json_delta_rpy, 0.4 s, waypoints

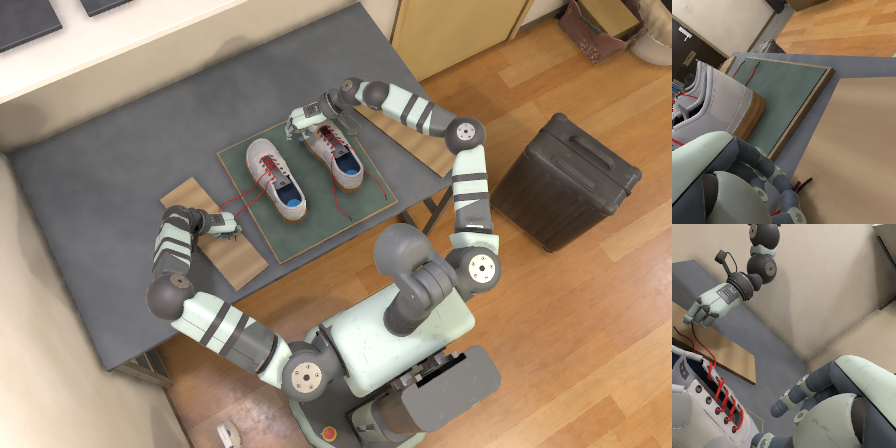R 602 -72 940, 4 31 -95, 28 91 31, 9, tips 13 24 105, 13 54 105, 5 37 62, -8 34 56. L 503 193 793, -1 -1 -100, 16 99 -1, 0, tips 15 -36 91, 16 -46 92, 6 -38 53, -8 -36 47. Base. Camera -30 280 2260, 27 -23 -94, -51 -86 6

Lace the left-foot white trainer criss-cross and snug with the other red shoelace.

{"right": {"position": {"x": -6.0, "y": -5.7, "z": 13.1}, "rotation": {"roll": 7.2, "pitch": 4.6, "yaw": -4.7}, "thumb": {"thumb_x": 0.0, "thumb_y": -0.7, "thumb_z": -0.5}, "index": {"index_x": -0.3, "index_y": 0.4, "index_z": 0.0}, "middle": {"middle_x": 0.0, "middle_y": 0.2, "middle_z": -0.4}, "ring": {"ring_x": 0.0, "ring_y": 0.0, "ring_z": 0.1}}, "left": {"position": {"x": 21.0, "y": -12.0, "z": 47.2}, "rotation": {"roll": -8.5, "pitch": 7.0, "yaw": 9.6}, "thumb": {"thumb_x": 1.2, "thumb_y": -7.8, "thumb_z": -5.0}, "index": {"index_x": 1.4, "index_y": 7.4, "index_z": -4.0}, "middle": {"middle_x": 0.0, "middle_y": 0.0, "middle_z": -0.1}, "ring": {"ring_x": 0.0, "ring_y": 0.0, "ring_z": -0.1}}}
